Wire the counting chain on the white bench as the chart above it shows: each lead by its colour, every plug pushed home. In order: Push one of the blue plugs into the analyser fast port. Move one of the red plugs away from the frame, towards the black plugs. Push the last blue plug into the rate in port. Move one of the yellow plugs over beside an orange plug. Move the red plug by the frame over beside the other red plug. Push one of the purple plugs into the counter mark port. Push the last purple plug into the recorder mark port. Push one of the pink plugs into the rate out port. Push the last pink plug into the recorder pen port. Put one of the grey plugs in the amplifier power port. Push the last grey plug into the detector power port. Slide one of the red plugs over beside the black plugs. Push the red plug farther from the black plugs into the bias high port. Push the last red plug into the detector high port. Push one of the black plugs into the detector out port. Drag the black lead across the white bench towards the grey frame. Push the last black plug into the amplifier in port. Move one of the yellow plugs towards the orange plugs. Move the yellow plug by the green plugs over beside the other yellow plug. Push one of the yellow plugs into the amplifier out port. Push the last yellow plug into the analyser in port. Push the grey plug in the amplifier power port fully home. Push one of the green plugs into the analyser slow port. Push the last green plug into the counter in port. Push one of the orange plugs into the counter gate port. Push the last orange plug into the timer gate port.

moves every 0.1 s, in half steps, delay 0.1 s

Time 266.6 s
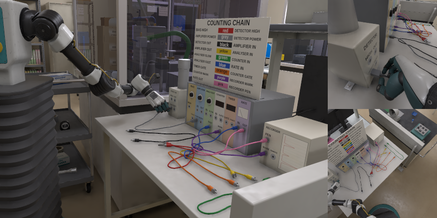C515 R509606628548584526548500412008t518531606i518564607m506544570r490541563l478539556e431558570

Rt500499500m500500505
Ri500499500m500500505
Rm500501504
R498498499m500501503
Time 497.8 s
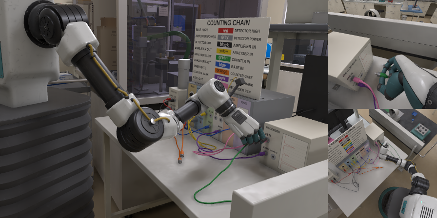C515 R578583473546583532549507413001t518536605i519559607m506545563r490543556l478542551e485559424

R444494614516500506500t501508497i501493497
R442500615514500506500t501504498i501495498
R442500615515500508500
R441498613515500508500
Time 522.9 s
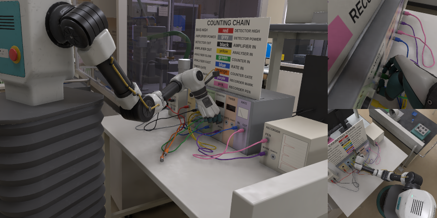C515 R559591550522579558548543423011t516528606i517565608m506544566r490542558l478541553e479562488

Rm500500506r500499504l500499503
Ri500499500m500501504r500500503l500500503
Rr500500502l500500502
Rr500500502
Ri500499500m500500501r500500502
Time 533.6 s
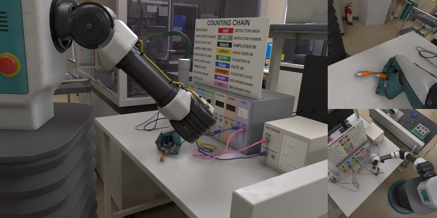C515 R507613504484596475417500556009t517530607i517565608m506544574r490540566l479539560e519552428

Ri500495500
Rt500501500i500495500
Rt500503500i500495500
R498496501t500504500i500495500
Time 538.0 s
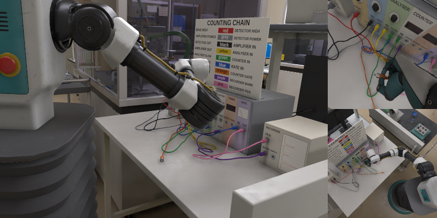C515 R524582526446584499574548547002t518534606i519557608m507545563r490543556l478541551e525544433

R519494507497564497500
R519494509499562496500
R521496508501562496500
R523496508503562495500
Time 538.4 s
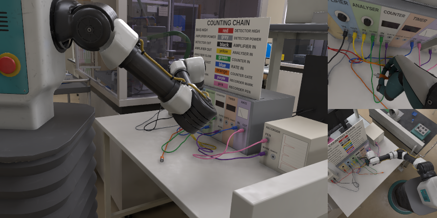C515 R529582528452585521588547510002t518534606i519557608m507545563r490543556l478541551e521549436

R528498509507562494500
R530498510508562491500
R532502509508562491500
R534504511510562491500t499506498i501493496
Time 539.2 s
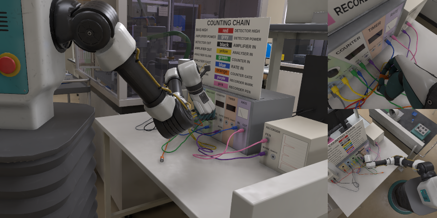C515 R545584534497583556570542442002t517534607i518557608m507545563r490543556l478541551e508558447

R534522511511554488500t500510495i502489493
R528520511509546489500t501512494i503488492
R519514507506532492500i503487492
R509508504504522493500t500508496i502490494
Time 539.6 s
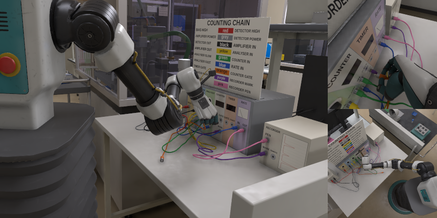C515 R553589537523578558549542424002t518534607i518557608m507545563r490543556l478541551e501559455

R504502499t499505497i501493496
hold
hold
R498496499500500500500
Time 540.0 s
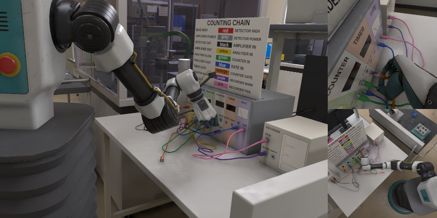C515 R555590537529577557545542421002t517534607i518557608m507545563r490543556l478541551e499559458

hold
hold
R509498504497506505500
R521500507495512510500
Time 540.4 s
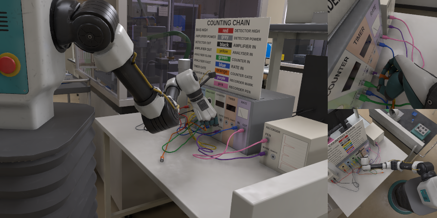C515 R555590537529577557544542421002t517534607i518557608m507545563r490543556l478541551e498559458

R524498510496510509500
R519498507
R512496505
R507496502
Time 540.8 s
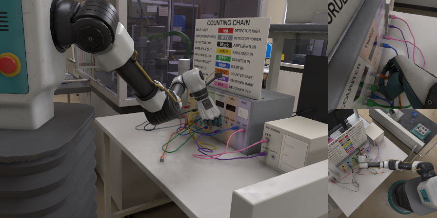C515 R559591539528580554538542418002t517534607i518557608m507545563r490543556l478541551e499554464

R504494501
R504496501
R503496503
R503496503
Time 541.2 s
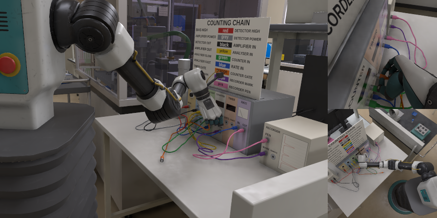C515 R561591540528580554538542418002t517534607i518557608m507545563r490543556l478541551e500553465

R505496503
R505496503t501507497i502491495
Rt501508497i502490494
Rt502509496i503489493
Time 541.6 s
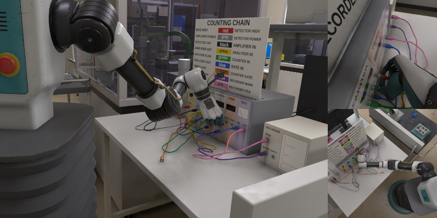C515 R561591540528580554538542418002t516534606i518557608m507545563r490543556l478541551e500553466

Rt502510495i503488492
Rt502511495i501487492
R501494502
hold
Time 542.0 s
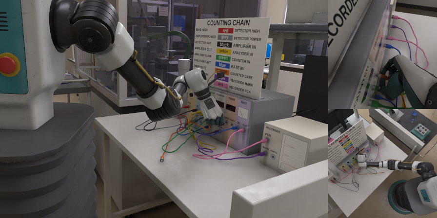C515 R562591541528580554538542418002t515534606i519557608m507545563r490543556l478541551e500552466

hold
hold
R502494501t504517491i502482487
R505492503t504520489i503480485
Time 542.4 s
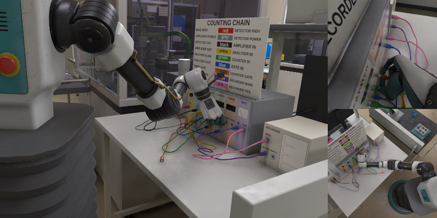C515 R562591540528580554538542418002t516534606i520557608m507545563r490543556l478541551e500552466

R507492504t505521488i504479484
R510492505
R510492505
R512492507
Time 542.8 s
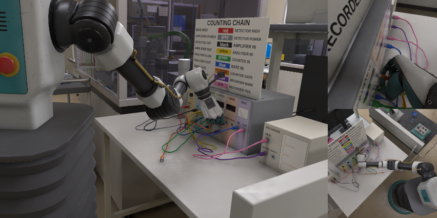C515 R562590541527580553538542417001t515534606i518557608m507545563r490543556l478541551e500552467

R512490507
R513490509
R515488510
R513488509
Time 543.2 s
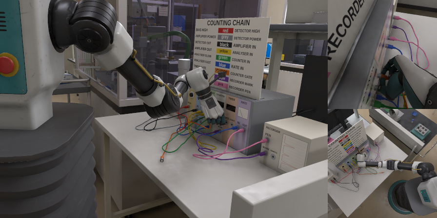C515 R563590542527580553538542417001t515535606i518558609m507545563r490543556l478541551e500551468

hold
hold
R502492501
R497496497500500500500t506520488i505479485
R495496497t505514492i504485489m500500502r500499502l500500501
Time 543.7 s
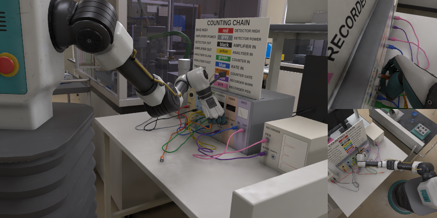C515 R563590542528580553538542417001t514535606i518558609m507545563r490543556l478541551e500550469

Rt504503498i501498496m500499506r500499503l501498505
Rt503494500i500507498m500499510r500498508
Rt502492501i499509499m500499509r500499505l501498507
Rt501492502i499509501m500499504
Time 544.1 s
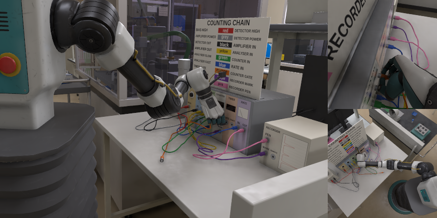C515 R563590542527580553538542417002t517534605i518559607m507543569r490541560l479540555e500551468

Rt500497501i499504501m500500502r500500502l500500503
Ri500500501
Ri500499500r500500502
Rr500500502
hold
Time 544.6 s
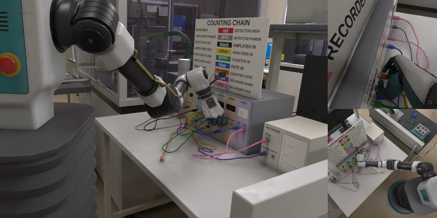C515 R563590542527580553537542417012t517527607i517566608m507543574r490541565l479539560e500551468

hold
hold
hold
R499494496
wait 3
R496494495
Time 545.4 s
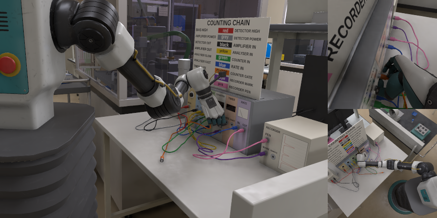C515 R563590541527580553537542417012t517527607i517566608m507543574r490541566l479539560e500551468

R493490492t500499500i500501500
R487482485
R481474476
R470466469500498500500
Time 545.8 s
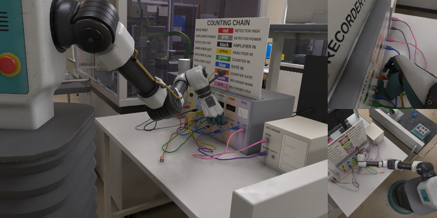C515 R562588540527580553537542417013t517527607i517567608m507543574r490541566l479539560e500552466

R462462463499494502500t500499500i500501500
R458466462497484505500
R458474464493472506500t500499500
R458484471490458509500
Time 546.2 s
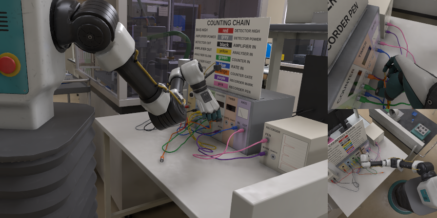C515 R554582533522581554543542420014t517526607i517568608m507543574r490541566l479539560e504556457

R462492478488448510500
R461498482489442512500
R460500485487440512500
R461498486487440514500
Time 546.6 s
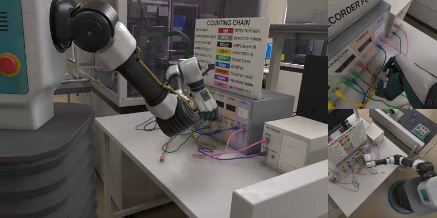C515 R546581528497586551566540437015t517526607i517568608m507543574r490541566l479539560e510556447

R461498486487438514500
R463498486488440516500
R463500486489442518500
R467498487489442518500
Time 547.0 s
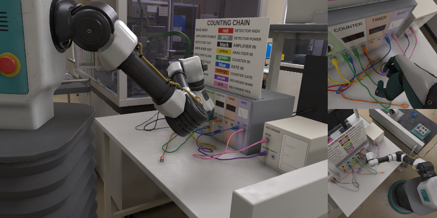C515 R537582525469588536583543465015t517526607i517568608m507543574r490541566l479539560e516553440

R469496486491440519500
R471496487491440519500
R473496487493442521500
R475496486495442520500
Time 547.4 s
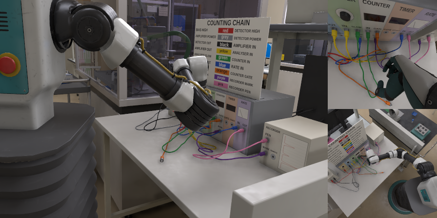C515 R530582521448584512585553497015t517526607i517568608m507543574r490541566l479539560e522547437

R477496484497442520500
R478498483499442519500
R478498483501440518500
R478500483505440517500
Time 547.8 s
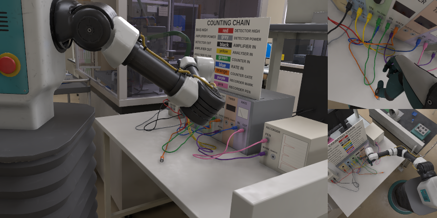C515 R525582517437576486571564529015t517526607i517568608m507543574r490541566l479539560e526543436

R478502483507440517500
R478506481509442516500
R478506481511442518500
R478508481513442517500
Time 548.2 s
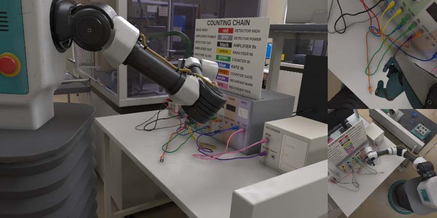C515 R521583513438570464544569557015t517526607i517568608m507543574r490541566l479539560e526541436

R478510481515442516500
R476514482517442516500
R478514481520442517500
R478516481522444517500
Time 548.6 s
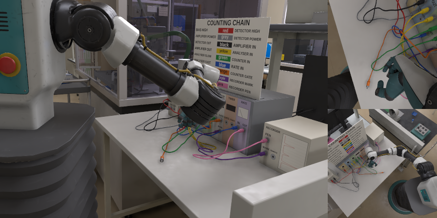C515 R517586509449568448508565576015t517526607i517568608m507543574r490541566l479539560e526542436

R480516481522446517500
R480516481522446519500
R482516480523446521500
R484516480525446520500
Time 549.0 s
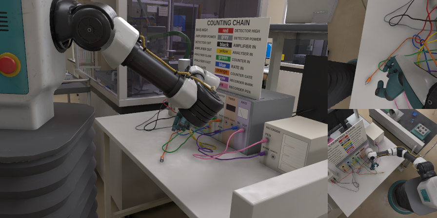C515 R514590505462571441470551581015t517526607i517568608m507543574r490541566l479539560e525544436

R483516478525446520500
R485514477525448520500
R485514477525448522500
R488512479526448524500
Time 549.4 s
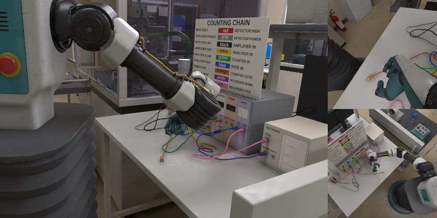C515 R512594501473577442435531570015t517526607i517568608m507543574r490541566l479539560e523546436

R488512479526448524500
R491508482525456520500
R491506484522462519500
R492504488515472514500
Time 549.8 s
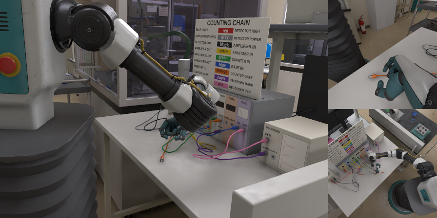C515 R510597497480583448412508547015t517526607i517568608m507543574r490541566l479539560e521548437

R493502492509482510500
R497498497506492505500
hold
hold
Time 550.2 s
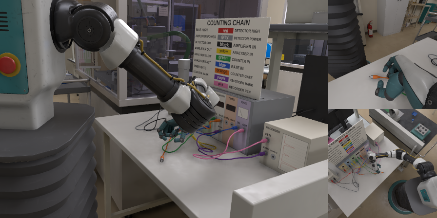C515 R509598496480585451407500537015t517526607i517568608m507543574r490541566l479539560e520549438

R498498499
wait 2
R485500484t500499500i500501500
R472506469
R459518453
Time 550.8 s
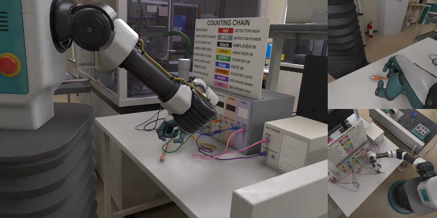C515 R508598494480585451407500537016t517525607i517569608m507543574r490541566l479539560e521549436

R456530448498500501500
R470546467
R488556495
R500552515
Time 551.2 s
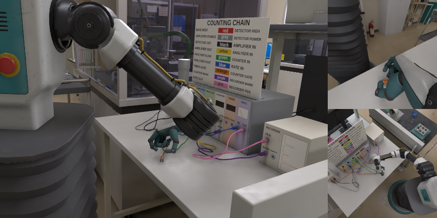C515 R501606486480585450407500537016t517525607i517569608m507543574r490541566l479539560e521550428

R504538520
R502526514
R499518504
hold
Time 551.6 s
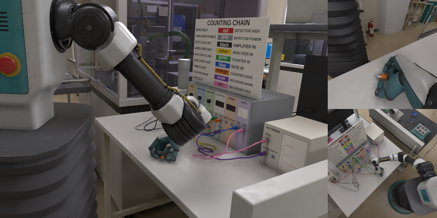C515 R502614490480584450407500537016t517525607i517569608m507543574r490541566l479539559e514556433

hold
Rt500505500i500495500
hold
Ri500495500
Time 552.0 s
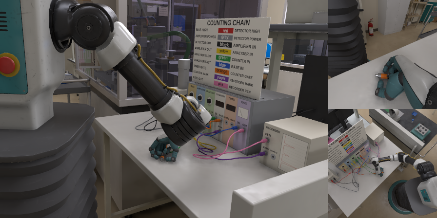C515 R502614490480585451407500537013t518527607i517567608m507543574r490541566l479539559e514557433

Rt500502500i501495500
Ri501495500
Rt500502500i501495500
Rt500503500i501495500
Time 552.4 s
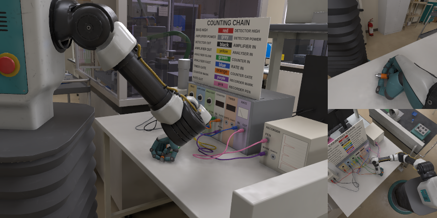C515 R502614490480585451407500537006t518530607i518561608m507543574r490541566l479539559e514557433

Rt500504500i500499500
Rt500500499i500499499
Rt501506497i501493496m500500499r500500499l500500499
Rt501512494i502487493m500500497r500500497l500500498
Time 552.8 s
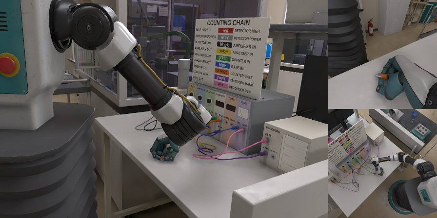C515 R502614490480585451407500537004t518532607i518559608m507543574r490541566l479539559e514557433

Rt502516492i503484491l500500497
Rm500500497r500500497
Rt501516491i503485491m500500497r500500497l500500497
Rm500500497
